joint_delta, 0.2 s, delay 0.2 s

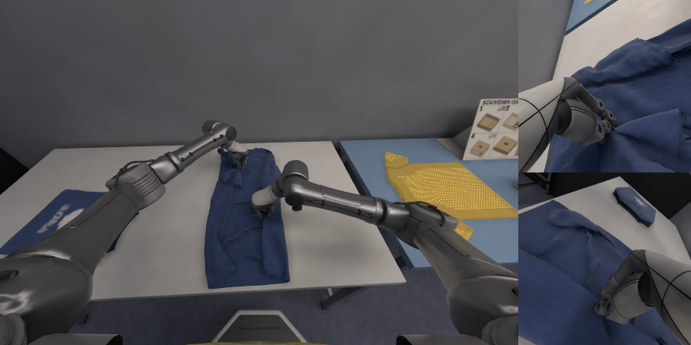R joints 43 37 -60 118 64 -66 -15, 488 -13 34, 0 -5 -100, -3 100 -5, 0, tips 17 42 135, 20 56 136, 6 53 135, -11 51 132. L joints 59 25 -50 62 74 -65 -32, 759 97 32, -5 13 -99, -37 92 14, 0, tips 20 -56 131, 29 -59 137, 5 -41 129, -11 -52 131. Torso joints 746. Base. Head 0 46. Camera 137 0 645, 69 0 -72, 0 -100 0

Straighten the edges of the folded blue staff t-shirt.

R497489493489489505499500t502525490i501483493m499494497r500500500 Lt503474484i489528486m499501499 E500500
